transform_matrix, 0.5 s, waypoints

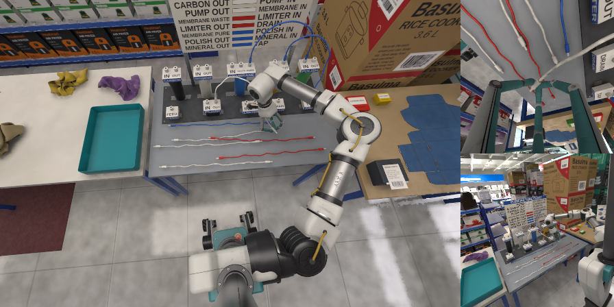R 578 -303 881, -16 -34 -93, 52 -83 21, 6, tips 0 -12 198, 2 7 196, -5 7 197. Base. Camera 158 -17 1737, 35 -5 -93, -16 -99 0
matrix: 0.842 0.515 -0.159 0.578 0.444 -0.830 -0.338 -0.303 -0.306 0.214 -0.928 0.881; gripper: 0.006; thumb: 0.000 -0.012 0.198; index: 0.002 0.007 0.196; middle: -0.005 0.007 0.197
base: 0.000 0.000 0.000

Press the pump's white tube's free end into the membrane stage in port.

matrix: 0.919 0.336 0.203 0.656 0.382 -0.888 -0.256 -0.250 0.095 0.313 -0.945 0.945; gripper: 0.056; thumb: 0.000 0.025 0.180; index: -0.033 -0.019 0.171; middle: 0.034 -0.020 0.171
